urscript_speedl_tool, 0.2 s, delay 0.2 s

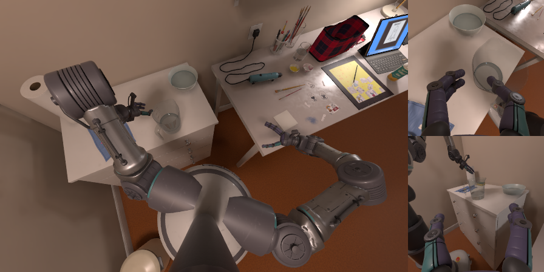R 247 590 234, -96 7 26, 27 2 96, 83, tips 0 -50 96, 8 49 97, -8 49 97. L -234 568 341, 37 73 58, 85 -2 -52, 29, tips 0 21 96, 8 -20 96, -8 -20 97. Camera 1572, 0 93 36, 100 0 0

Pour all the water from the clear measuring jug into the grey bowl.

speedl(in_tool([0.000, 0.000, 0.000, 0.00, 0.00, 0.00]), a=5) # right
rq_move(0) # right
set_thumb([0.000, 0.000, 0.000]) # right
set_index([0.000, 0.000, 0.000]) # right
set_middle([0.000, 0.000, 0.000]) # right
speedl(in_tool([-0.034, 0.003, -0.030, -0.54, 0.13, 0.44]), a=5) # left
rq_move(165) # left
set_thumb([0.000, 0.000, 0.000]) # left
set_index([0.000, 0.000, 0.000]) # left
set_middle([0.000, 0.000, 0.000]) # left
